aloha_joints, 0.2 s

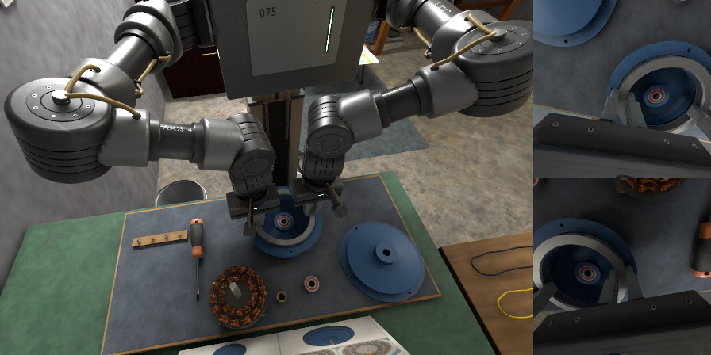R joints 98 22 -116 124 -67 -5 8, 410 -165 69, -1 0 -100, 1 -100 0, 15. L joints 97 -5 -111 104 -66 1 19, 409 -21 67, 0 -1 -100, 1 -100 1, 15. Torso joints 774. Base. Camera 713 -180 672, -58 9 -81, 21 98 -4
[1.691, -0.094, -1.944, 1.813, -1.161, 0.024, 0.331, 0.13, 1.716, 0.387, -2.021, 2.159, -1.169, -0.095, 0.143, 0.13, 0.774, 0.000, 0.000, 0.000]

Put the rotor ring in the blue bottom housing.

[1.683, -0.099, -1.950, 1.807, -1.159, 0.017, 0.329, 0.00, 1.705, 0.389, -2.024, 2.155, -1.165, -0.106, 0.137, 0.00, 0.774, 0.000, 0.000, 0.000]
